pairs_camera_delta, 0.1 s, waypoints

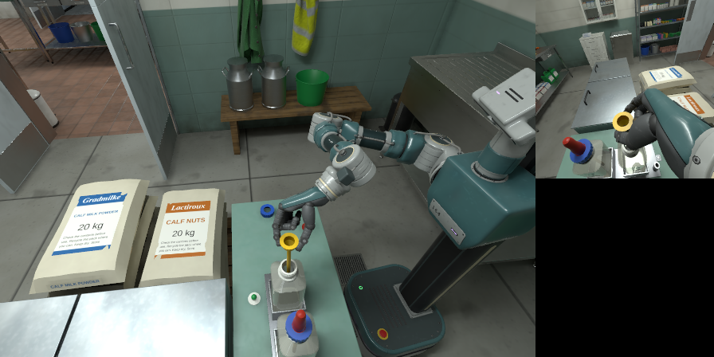R 47 143 602, -19 98 5, -96 -19 21, 16, tips 15 25 124, 15 68 125, 6 44 66, -10 41 59, -22 41 54. Camera 890, -2 -70 -71

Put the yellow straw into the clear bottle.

position x=+3 y=+43 z=+45 rotation rx=-0.1 ry=-0.1 rz=-0.5 grip=-15 thumb thumb_x=+1 thumb_y=+6 thumb_z=-1 index index_x=+1 index_y=-6 index_z=-1 middle middle_x=+0 middle_y=+0 middle_z=+0 ring ring_x=+0 ring_y=-1 ring_z=+0 little little_x=+0 little_y=+0 little_z=+0
